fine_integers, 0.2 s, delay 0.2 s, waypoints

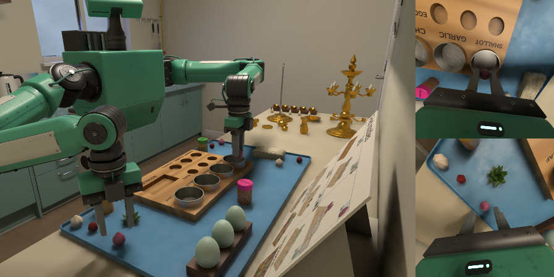R 498 -454 57, 0 0 -100, 50 86 0, 44. L 561 3 76, 1 0 -100, 0 100 0, 25. Camera 908 -773 401, -49 82 -32, 86 51 -1
49791,-45393,5652,-8216,-30321,-6,4359,56088,304,7633,31,31349,40,2515

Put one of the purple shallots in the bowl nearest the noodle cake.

49867,-45365,3184,-8212,-30315,2,4359,56111,247,4491,-168,31362,31,2071
